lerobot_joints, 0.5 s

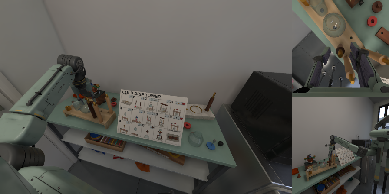R joints -104 101 72 79 -88 -98 144, 503 565 986, 13 23 -97, 87 -50 0, 50. Torso joints 599. Base. Camera 235 39 1345, 73 36 -57, 44 -90 0
{"j1.pos": -103.9, "j2.pos": 101.0, "j3.pos": 71.6, "j4.pos": 78.5, "j5.pos": -88.2, "j6.pos": -98.0, "j7.pos": 144.4, "grip.pos": 42, "t1.pos": 598.7, "forward.pos": 0.0, "left.pos": 0.0, "turn_left.pos": 0.0}

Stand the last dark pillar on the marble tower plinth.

{"j1.pos": -105.1, "j2.pos": 97.2, "j3.pos": 73.0, "j4.pos": 81.8, "j5.pos": -85.6, "j6.pos": -95.9, "j7.pos": 143.1, "grip.pos": 32, "t1.pos": 598.8, "forward.pos": 0.0, "left.pos": 0.0, "turn_left.pos": 0.0}
